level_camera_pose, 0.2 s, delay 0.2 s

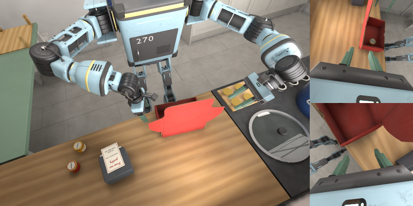R -84 666 397, 21 98 -1, -2 -1 -100, 76. L 294 568 375, -68 72 -13, -20 -1 98, 44. Base. Camera 1629, -5 83 56, 100 6 0
R479666349521598499498499400076 L574642344432572487480499598044 B500500500

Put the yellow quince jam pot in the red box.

R450667341521598497490500401076
